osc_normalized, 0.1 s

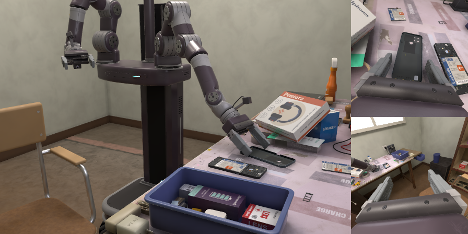R 396 -17 258, 57 80 -21, 81 -58 -1, 94. L 332 707 23, 23 79 -57, 96 -28 1, 90. Camera 1339 1031 423, -81 -51 -28, -53 85 -1

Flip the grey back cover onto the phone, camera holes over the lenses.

[0.000, 0.000, 0.000, 0.000, 0.000, 0.000, -1.00, 0.002, 0.000, -0.006, 0.000, 0.000, 0.000, -0.85]
